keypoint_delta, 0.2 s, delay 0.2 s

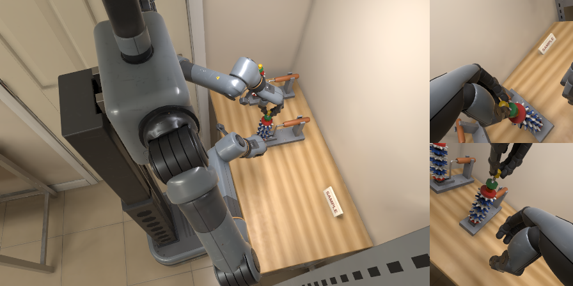R 113 960 503, -7 99 14, 92 1 40, 34, tips 17 22 124, 26 72 125, 6 72 125, -13 40 66. L 186 885 626, 1 100 2, -100 1 9, 7, tips 16 -34 123, 24 -58 125, 6 -58 124, -13 -42 57. Base. Camera 1129, -1 87 49, 100 2 0

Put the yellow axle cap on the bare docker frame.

R500500501495500498503500501t500500500i500500500m500500500r500500500 L499508501508499498493499499t501489497i499506498m500505498r500501501 B500500500
